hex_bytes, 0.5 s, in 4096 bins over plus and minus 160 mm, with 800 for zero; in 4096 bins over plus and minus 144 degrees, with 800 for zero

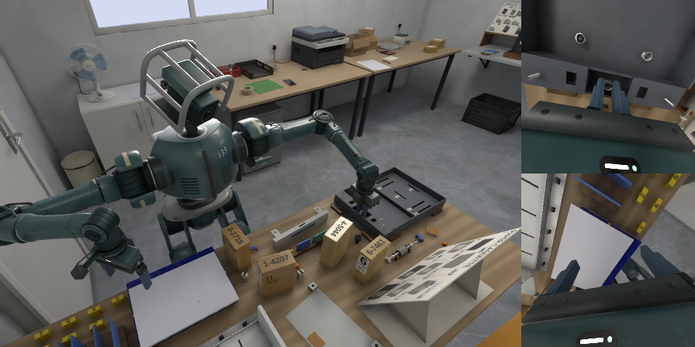R -367 685 445, 0 100 0, -95 0 32, 110. L 397 840 839, 12 99 6, 50 0 -86, 14. Base. Camera 1673, -1 61 79, 100 2 0

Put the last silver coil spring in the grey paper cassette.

8008008008008008000007EC80389F800800800E5C800800800
